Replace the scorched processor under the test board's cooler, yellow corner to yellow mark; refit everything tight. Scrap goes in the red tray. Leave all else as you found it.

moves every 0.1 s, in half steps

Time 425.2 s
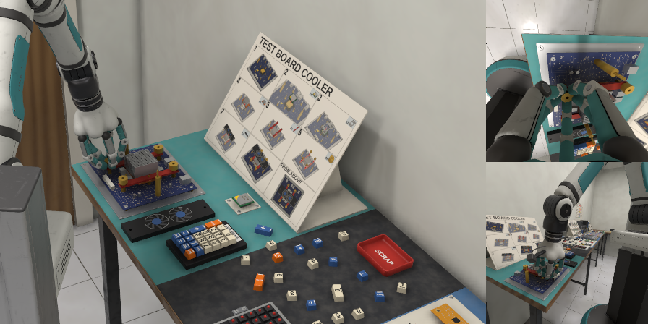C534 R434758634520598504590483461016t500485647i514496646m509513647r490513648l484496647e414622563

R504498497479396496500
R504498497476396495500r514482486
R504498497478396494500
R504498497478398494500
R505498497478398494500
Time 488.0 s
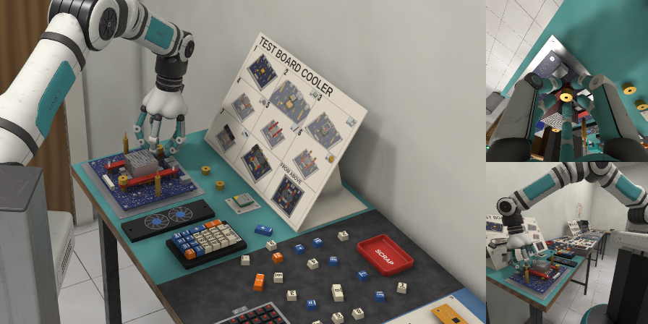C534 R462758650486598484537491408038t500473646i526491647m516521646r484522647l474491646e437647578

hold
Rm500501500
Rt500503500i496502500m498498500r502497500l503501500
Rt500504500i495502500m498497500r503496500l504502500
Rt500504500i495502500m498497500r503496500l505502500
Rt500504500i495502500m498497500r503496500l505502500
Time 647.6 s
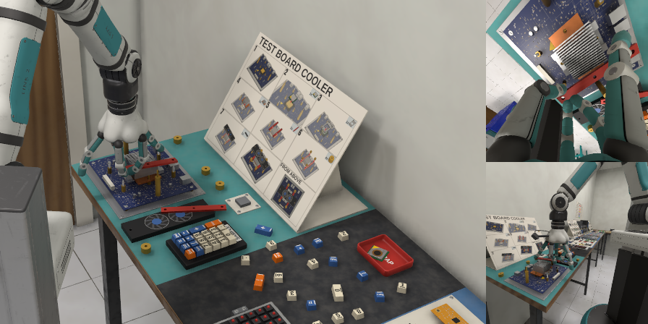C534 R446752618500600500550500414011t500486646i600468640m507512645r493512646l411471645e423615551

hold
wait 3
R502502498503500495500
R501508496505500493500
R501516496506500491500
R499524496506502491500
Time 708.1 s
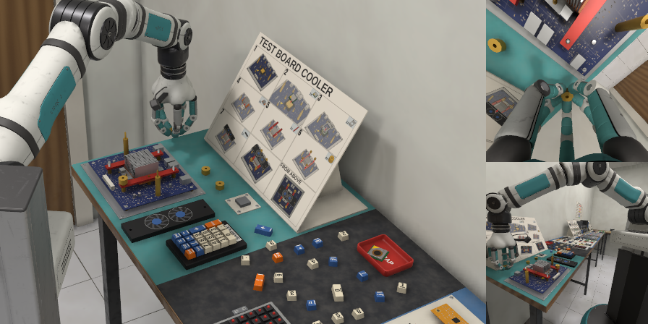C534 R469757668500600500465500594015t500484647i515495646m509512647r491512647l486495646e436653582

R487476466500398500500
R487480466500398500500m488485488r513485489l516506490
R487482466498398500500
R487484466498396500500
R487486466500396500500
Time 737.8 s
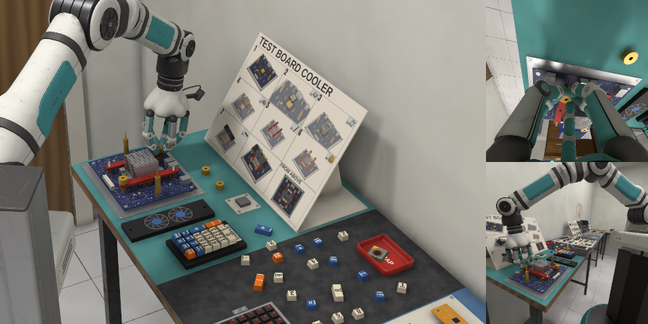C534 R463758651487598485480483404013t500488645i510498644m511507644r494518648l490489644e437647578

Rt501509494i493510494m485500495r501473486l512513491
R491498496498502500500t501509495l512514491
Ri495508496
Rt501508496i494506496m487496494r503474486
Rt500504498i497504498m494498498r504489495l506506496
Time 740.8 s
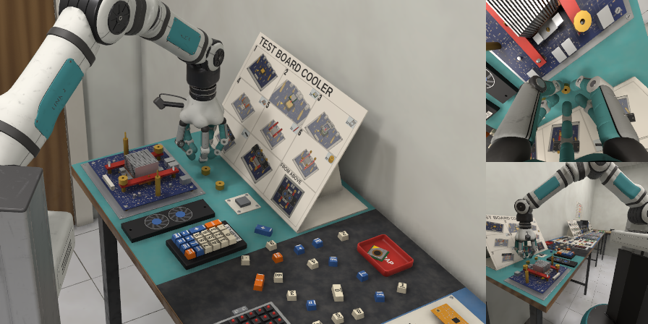C534 R487757642499600499584501554029t500478647i521493646m513518647r487518646l479493647e444639569

R517518492504450497500
R509518494502470500500
R503512495502484500500
hold
R500498498
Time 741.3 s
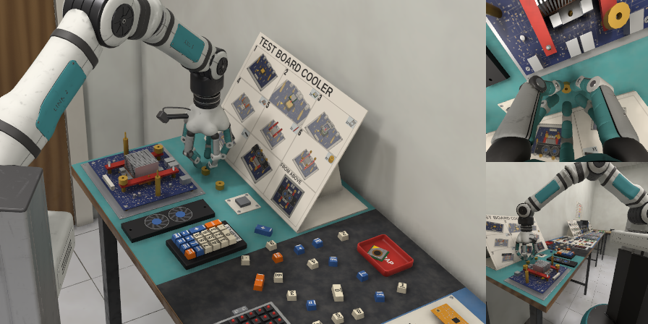C534 R490760641500600501571500570029t500478647i521493646m513518647r487518646l479493647e446640569

hold
hold
R500502498
R502510498
R501520496
R501524496
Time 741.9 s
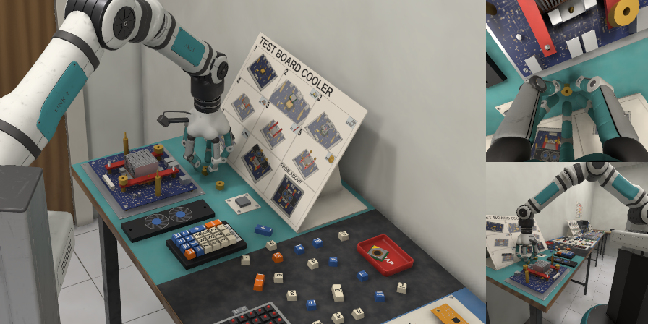C534 R490763641500600500571500570029t500478647i521493646m513518647r487518646l479493647e446642569

R500522498
R500516500
R500508498
hold
hold
hold
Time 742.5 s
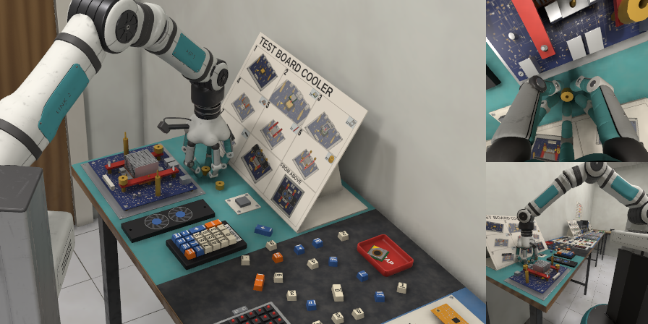C534 R490767641500600501571500570029t500478647i521493646m513518647r487518646l479493647e447644570

Rt500504500i497501500m498497500r502497500l504501500
Rt500505500i496502500m497496500r503496500l505501500
Rt500505500m497496500l505502500
Rt500505500i496502500m497496500r503496500l505502500
Rt500505500i496501500m497496500r503496500l505502500
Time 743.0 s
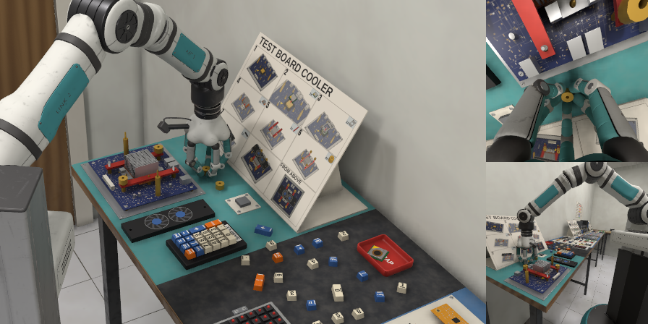C534 R490767641500600501571500570019t500483647i518495647m510515647r489515647l484495647e447644570

Rt500500499i495501500m500499500r503496500l506502500
Rt500504497i495501497m497495496r503496497l506502496
Rt500509495i489504493m492489492r507490493l512504492
Rt500514492i482506488m488484488r510485488l517506487
Rt500513493l517506489
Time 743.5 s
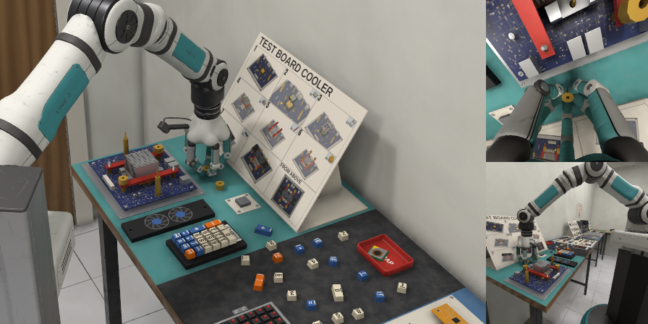C534 R490767641500600500571500570015t500485646i516495646m510514646r491513646l486495646e447644570

hold
hold
R498486498
R498474498498492500500
R491464496500468500500
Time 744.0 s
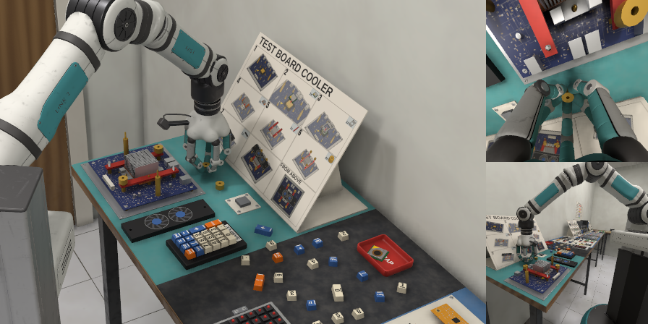C534 R490764641500600500570500572015t500485646i515495646m510514646r491513646l486495646e446643570

R484462491500440500500
R477464488500414500500
R473468487500396500500
R471474488500390500500i484507490l516506490
R470478486500390500500
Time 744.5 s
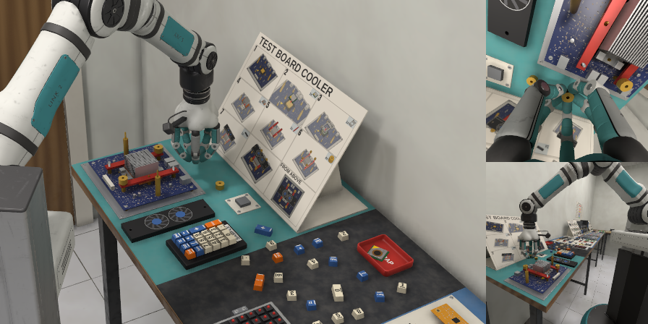C534 R484756639500600500498500600015t500486646i515495646m509514646r491513646l487495646e442635566

R472482485500390500500
R473482487500390500500
R473486487500388500500t500510494i484509489m490482488r514490490l513507491
R472488485500388500500
R472490485500390500500t500510495r515491491l513507492
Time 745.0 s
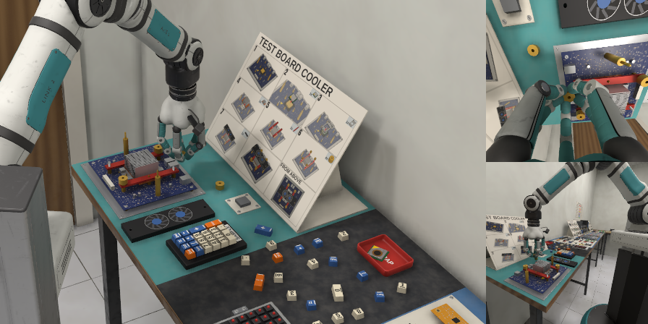C534 R476752635500600500409500542015t500487645i515494646m511515647r489511645l488496645e438629563

R473494487500394500500
R477500488500410500500
R483506489500430500500
R491512494500460500500t500508495i485510489m488481487r514489490l512505492
R495516497500484500500
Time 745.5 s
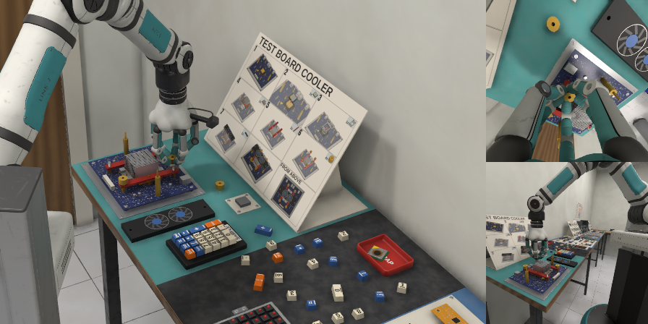C534 R472754633500600500402500481015t500488645i515494646m512515647r490512646l488497645e436627562

hold
Ri485511489m487481487r515489490l511504493
R500498498500500500500
hold
hold
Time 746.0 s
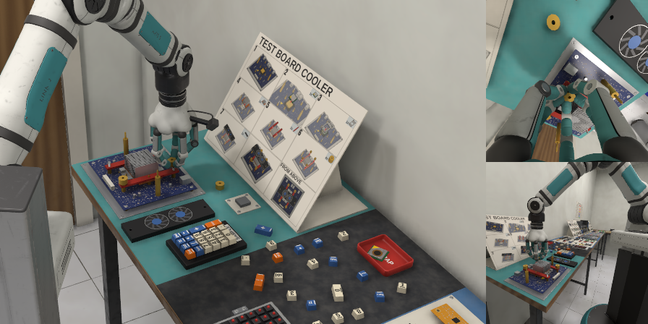C534 R471755633500600500402500480015t500488645i515494646m511515647r490512646l489497645e436628562

R502502500t500507496i485511489r516490489l510504494
R504506501
R502508502500498500500
R500506502i485512489m486481486r515490490l509504495
R500508500
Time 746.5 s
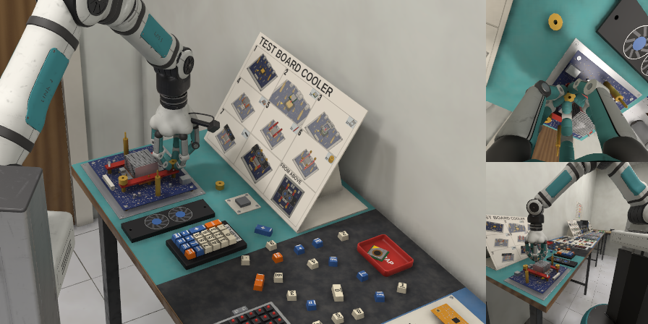C534 R472757634500600500402500479015t500488645i516495646m511515647r491512646l488497645e436629563

R500508498
hold
Rt501506497i485513489m486480486r516491490l509503495
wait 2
R500500498499502513500
R501500496497502523500
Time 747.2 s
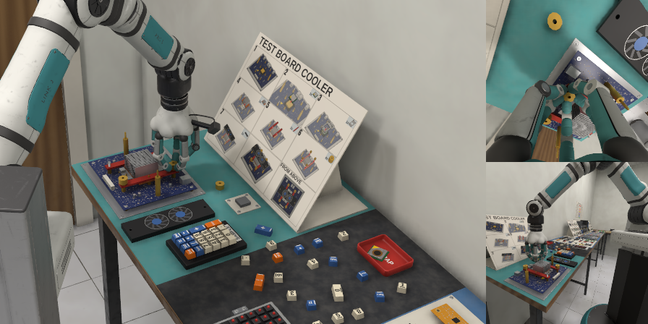C534 R472758633499600500402499479015t500487646i516495646m511515647r491512646l488496646e438630564

R501500496495500527500t501507496m486480485l508504495
R501500494493504526500
R499500494491524516500
R497500495489550506500
R495498495485576499500t501505497
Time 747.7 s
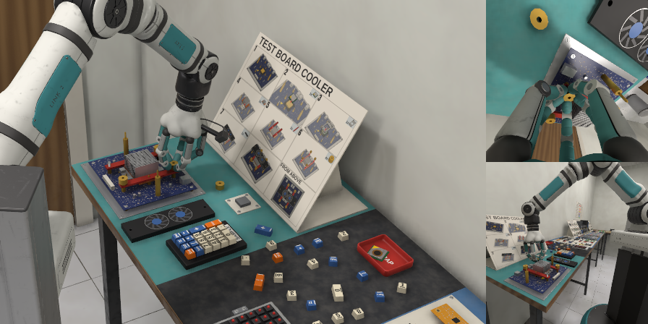C534 R473758633480598496402480492015t500487645i515495645m511515647r490513646l488497645e443635566

R495498495481594496500
R495498495477604497500t501506498m485480485r517489489l507503496
R493498497477606497500t501506498m485480484
R493498497477606497500
R493498497479604496500t501506497r515490490
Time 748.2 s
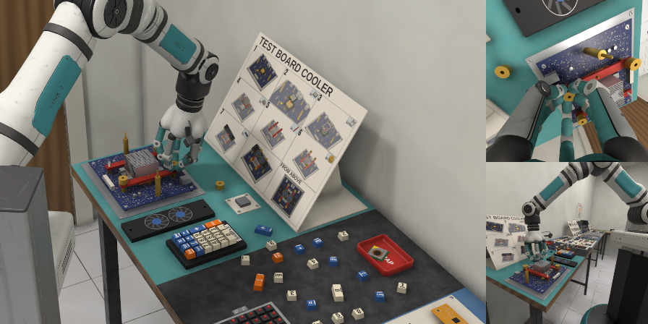C534 R473758633480598496432489573015t500487646i516494646m511515647r491512646l488496645e443635566

R494498499479604496500t501506496
R494498499479606496500t501506496r515491490
R494500501479606496500t501507496i484513488
R494498501479606498500t501507497l506504497
R496498501479604498500t501507496m485481485
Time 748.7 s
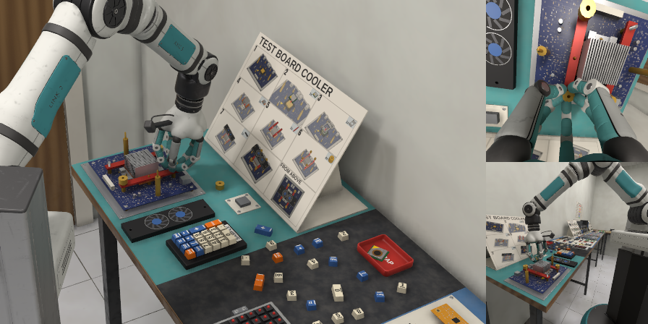C534 R472758632480598496530510595015t500485646i516494646m511514646r491511644l488495645e443635565

R496500503479604496500t501508496r515492492
R496500503479606496500t501508495r515493492
R496498503479606496500t501508495i484513488
R498500502479606496500t501509496i484513488
R498500502479606496500t501509496i483513488
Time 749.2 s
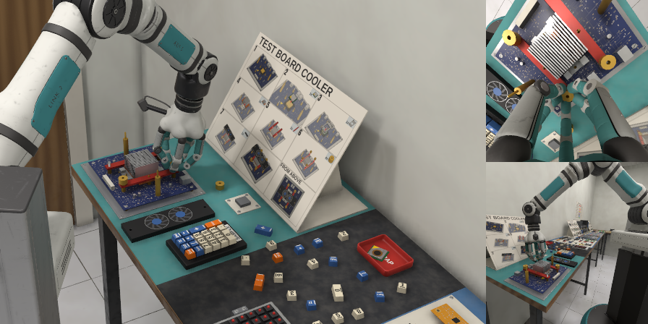C534 R472758632480598496594520528015t500484647i515493646m510513645r490510645l487495647e443635566

R498500502479606496500t501509495i484513488l508505495
R500500502479604496500t501509495i485513489
R500500500479604496500t501509495
R500500500478606494500t501509495l510505494
R502500500478606494500t501509495
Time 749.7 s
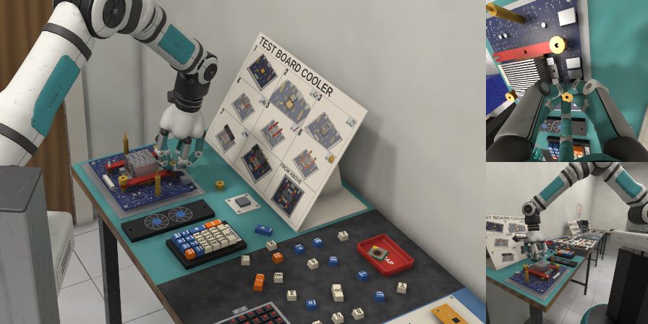C534 R472758633480598496576513436015t500485647i514494645m509513645r489512646l485495647e443635566

R502500500479606496500
R502500498479606496500
R502500498479604496500
R500500498479604496500t501508495i488513491m487483487r517490489l511504493
R499500496481590496500
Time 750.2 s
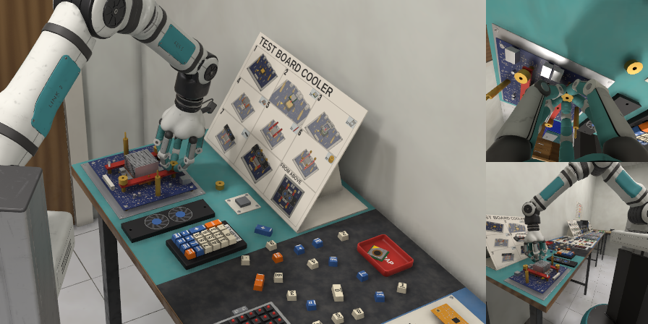C534 R472758633480598497490495401015t500486646i513494644m509514645r489513647l485496647e443635566

R499500496483570497500
R499498496490542500500
R499498496496516501500
hold
R499498496500500500500
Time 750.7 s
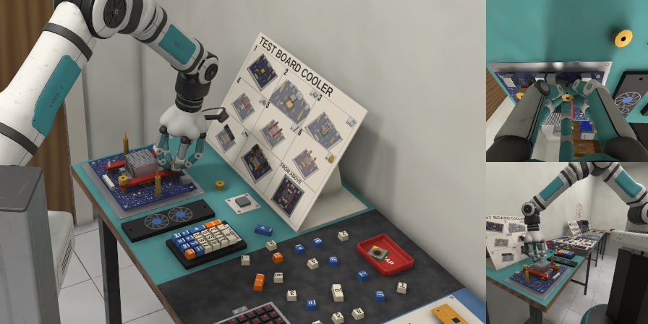C534 R472758633480598496457488410016t500486645i513495644m509514646r489513647l485496646e443635566

Rt501507497i489512492r518489488l512503493
Rt501506498i490509494m488484489r515490490l510503495
Rt500503499i496504498m495493496r507496497l504501498
Rt500500499i500501500m500500499r500501500l499500500
R499496496t500499500i501500500m500500499
R499492496500496500500t500499499m500500499r500501499
R497490496504478501500t500499499i501501499m500500499l500500499
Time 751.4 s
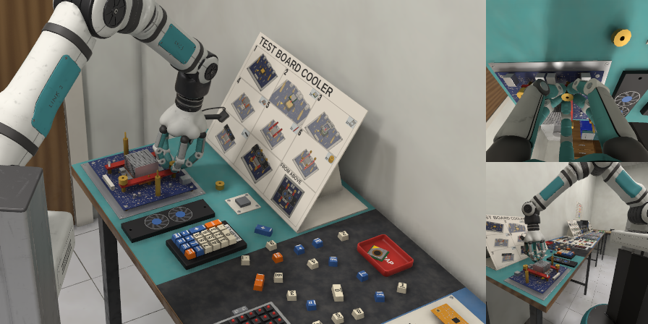C534 R472757633480598496457488410020t500484646i515493645m510515646r488515647l483495647e443634565

R497490496509454502500t500498499i502500499m501502500r499502499l498500499
R500492498515428503500t500498499i503500499m502502500l497499499
R500496498519408504500t500498500
R500498498522398506500t500499500i501500500m500500501l499499500
R500498498522396506500t500498501i501500502m500500501l498499501
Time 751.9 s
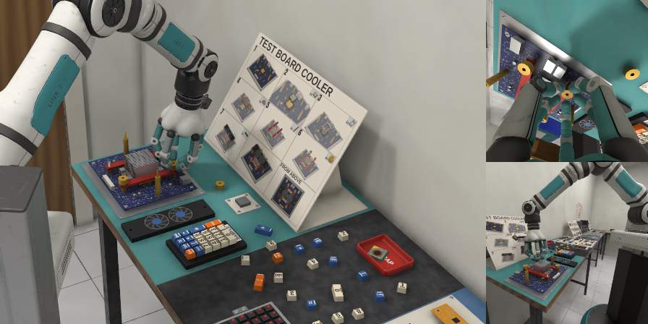C534 R472756633479598496524501403024t500481645i518493644m512517646r487516646l481495646e443634565

R500498500521396504500t500498501i501500502r500501500
R500498498523396503500t500498501i501500502m501500500
R500498498524394505500i501500501r501501500
R500498498522394506500
R500498498521396504500i501500500
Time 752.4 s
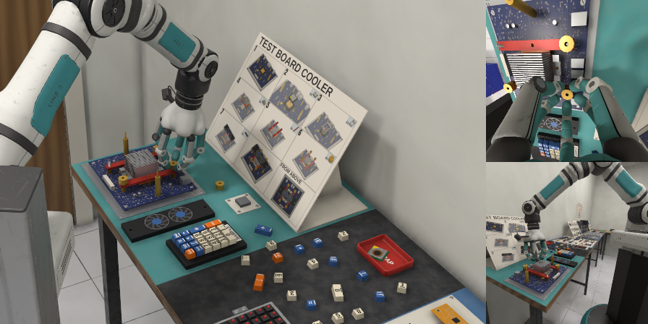C534 R472756633480598496589517457026t500479646i520493646m512517647r487517646l480494647e443634565

R500498498521396504500
R500498498522396506500
R500498498522396506500
R500498498524396505500
R498498498524394505500
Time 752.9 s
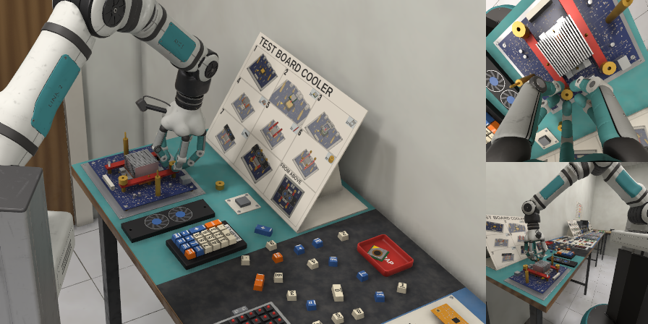C534 R472756633479598496584520551026t500479646i520493646m513517647r487518646l480494647e443634565

R500498498521394504500
R500498500521396504500
R500498500521396504500
R500498498522396506500
R499498496522396506500
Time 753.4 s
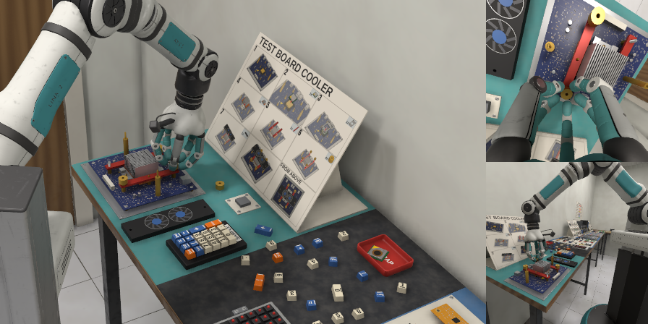C534 R472756633479598496494503600026t500479646i520493646m513517647r487518646l480494647e443634565

R499498496524396505500
R498498498523394503500
R498498498523394503500
R500498498521396504500
R500498498521396504500
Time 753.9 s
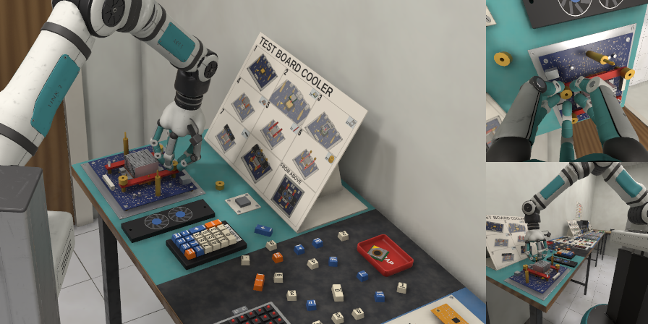C534 R472756633480598496415485551026t500479646i520493646m513517647r487518646l480494647e443634565

R500498500522396506500
R500500498519406504500
R500504498517424503500
R500504498511452502500
R500500498504480501500
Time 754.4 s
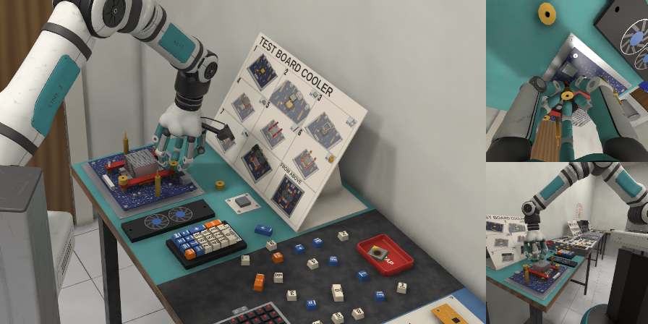C534 R472757633480598496405479477026t500479646i520493646m513517647r487518646l480494647e443635565

hold
hold
Rl501500500
R500502498t500503500i497501500m498497500r502497500l504501500
R500506498t500504500i496502500m497496500r502496500l505501500
Rt500504500i496502500m497496500r503496500l505501500
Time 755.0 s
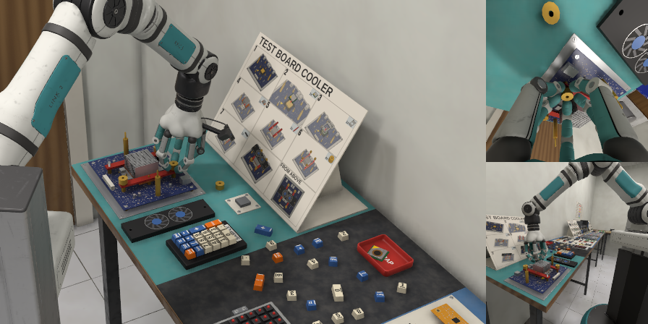C534 R472758633480598496405479475022t500481646i519494646m511515647r489516646l482495647e443635566

Rt500504500i496502500m497496500r503496500l506501500
R500498498500502500500t500499500i495501500m499500499r503496500l501500499
R500498498500506500500t500502499i497501498m497496497r502497498l504501497
R500500498496524499500t500507496i491503494m493491493r506492494l511504493
R500500498489548498500t500512494i485505490m489486490r509487490l517506490
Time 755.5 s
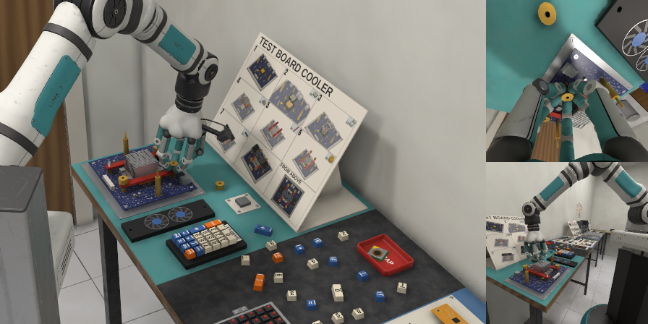C534 R472758633480598496404479483017t500484646i516495646m510514646r490513647l484495646e443635566

R500498498485574497500t500512493i483506489m488484489r510485489l519506489
R500496498481594496500t500511494l518505490
R500496498479602496500l518504490
R500496498477604497500i484507490
R500496498477606497500r508486491l518503490
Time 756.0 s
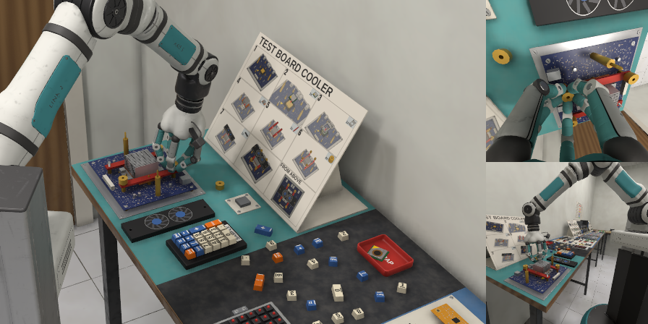C534 R472758633480598496417485554015t500484646i515494646m510513646r492513645l486496646e443635566

R498498498476606495500
R498496498478604494500i483508488
R498496498479604496500
R500498498479604496500t500512493i483509488m488487490r507488492l517502490
R500498498477606497500
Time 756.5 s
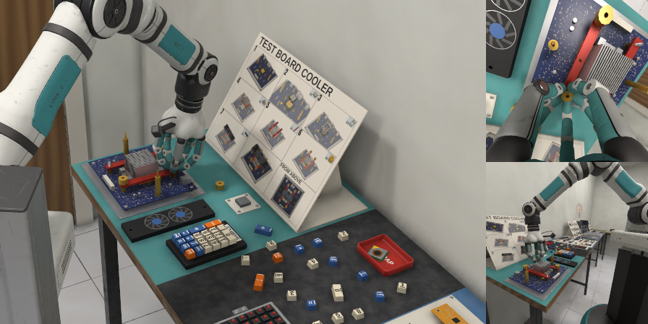C534 R472758633480598496508505600014t500483646i516494647m510512646r492511645l486496646e443635566

R498496498477606497500r506489493
R498498498477604497500
R498498498479604496500t500514492i483510488m490488491r506490494
R498496498479604496500
R498496498479606496500m492488493l518504490
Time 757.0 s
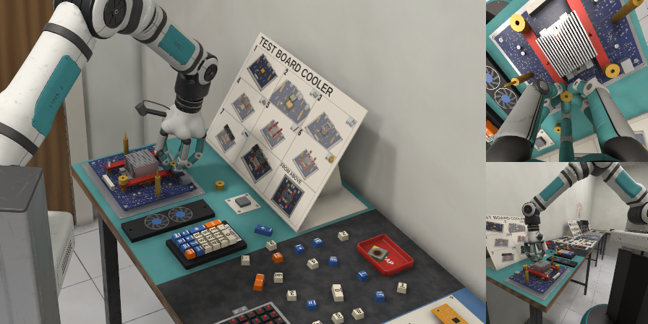C534 R472758633480598496586519547014t500483647i515494646m508512645r490511644l485494646e443635566

R498498498479606496500
R498498498479604496500i484508490m494487493r509491494l519504489
R498498498477604499500
R498498498477606499500
R498498498479606496500i485506491l520504488
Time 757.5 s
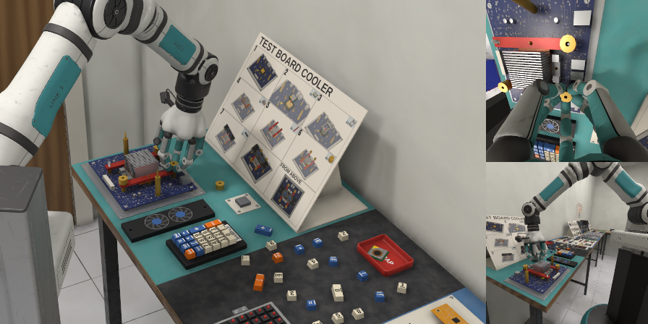C534 R472758633480598496591517462015t500483646i514495645m508512645r489511646l484494647e443635566

R498498498479604496500r511489492l521505487
R498498498479604496500
R498498498479606496500
R498498498479606496500
R498498498479604496500
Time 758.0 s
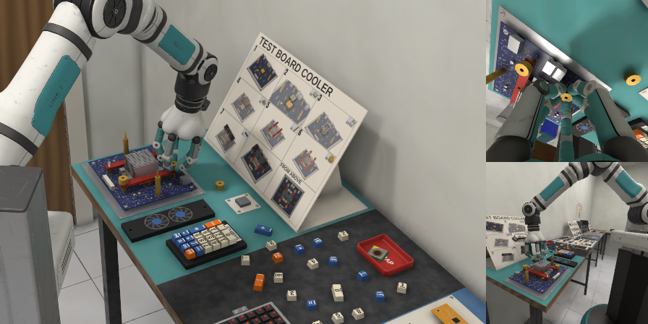C534 R472758633480598496519500402015t500485646i514496645m509512646r489512646l484495647e443635566

R498498498481590498500i485504491m492487492r512487490
R498498498485570499500
R498498498492542500500
R498498498496518501500
hold
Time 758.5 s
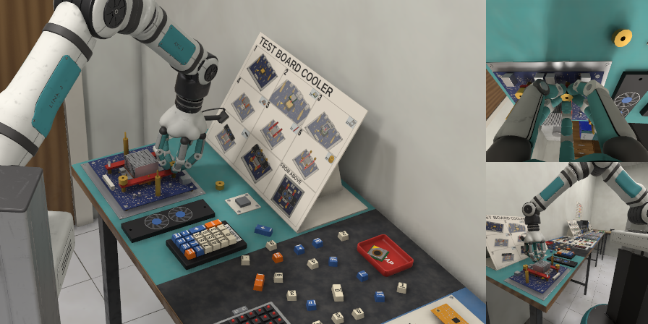C534 R472758633480598496457487411015t500485645i514496645m510512646r490513647l485495647e443635566

hold
Rt500510494i488504493m492489492r510488491l518503489
R498496498t500504498i495502497m496495497r504495497l508501496
R498494498t500499500i499500500m500500501r500501500l499500500
R500492498502494500500i500499500m501500500
R500490498506474501500i500500499r499501500l499500500
R498490498511450502500t500500499i500500499m500500499
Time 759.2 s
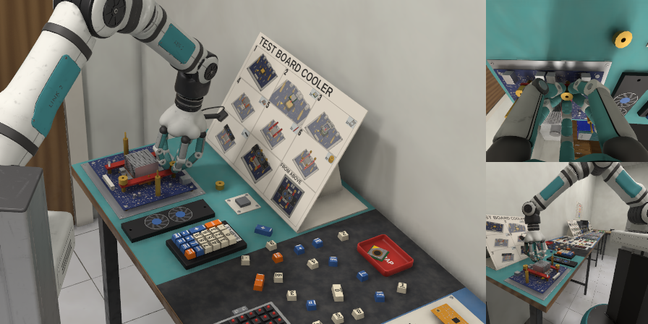C534 R472758633480598496460488409019t500483646i516495646m511514647r489515647l483495648e443634565

R500492498515424505500t500498499i501500499m501502499r499502499l498499499
R500494498519406504500t500497499i502499499m501503499
R500498498521398504500t500498500r499502500
R498498498524394505500i502499500m501502500r499502500l497499500
R500498498522394506500t500499501i502499501
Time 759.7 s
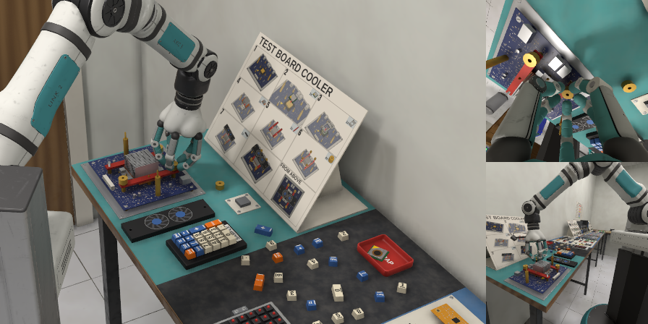C534 R472757633480598496536503407024t500480645i518494645m512516646r488516646l481494647e443634565

R502498498521396504500
R500498500522396506500t500499501i501499501
R500498498524396505500t500499501i501500501
R500498498524396505500i501500501
R500498498521396504500
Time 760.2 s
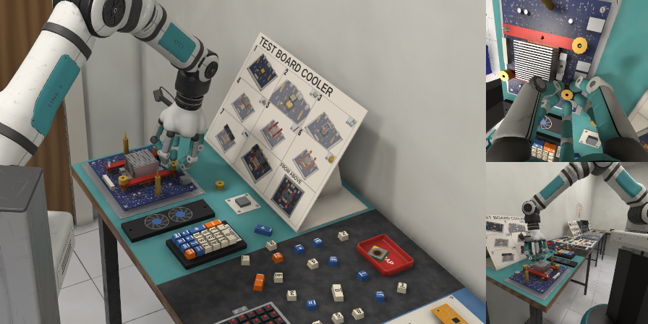C534 R472757633479598496596519479026t500479647i520493646m512517646r487517646l479494647e443634565

R500498498521394504500
R498498498522394506500
R500498498522396506500
R500498498524396505500
R500498498523396503500
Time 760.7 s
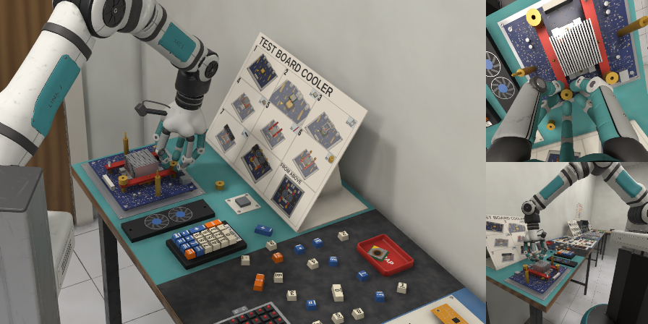C534 R472756633479598496562516577027t500479647i521493646m513517646r487517646l479494647e443634565

R500498498521396504500
R500498498521396504500
R500500498522394506500
R500498498522394506500
R500498498523396503500
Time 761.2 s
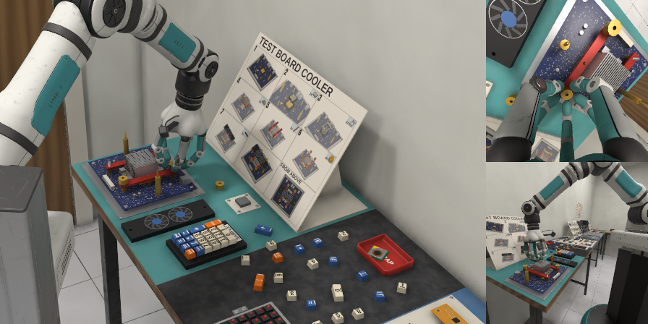C534 R472757633479598496471498596027t500479647i521493646m513517646r487517646l479494647e443634565

R498498498523396503500
R498498498521396504500
R500498498522396506500
R500498498522396506500
R500498498521396504500
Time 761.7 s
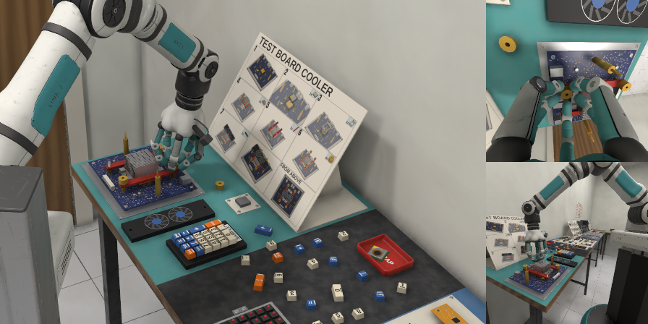C534 R472757633479598496406481530027t500479647i521493646m513517646r487517646l479494647e443634565

R500500498519410504500
R500502498515428503500
R500502498511456502500
hold
hold
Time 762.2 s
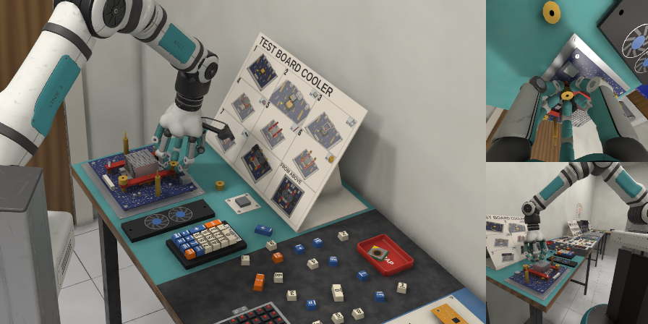C534 R472757633479598496406479475027t500479647i521493646m513517646r487517646l479494647e443634565

R500502498t500501500i499500500l501500500
R500506498t500505500i496501500m498497500r502497500l505501500
R500504498500502500500t500505500
Rt500505500i495502500m497497500r503496500l505502500
Rt500505500i495502500m497497500r503496500l505502500
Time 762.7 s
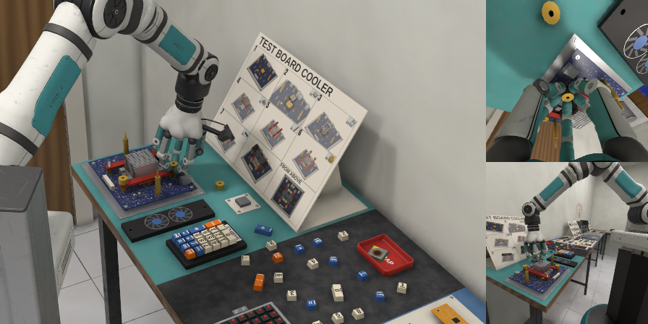C534 R472758633479598496405479476021t500483647i518494647m511515646r489515646l483494647e443635566

R498498498498504500500t500500499i495502500m500501500r503496500l505502500
R498500498494524499500t500504498i496501498m498497498r502497498l504501498
R498500498489548498500t500509495i489503493m494491494r506491494l510503493
R500500498485574495500t500514493i483506489m489486490r509487490l516505489
R500498498481594496500t500514492i481507488m488485489r510486489l518505489
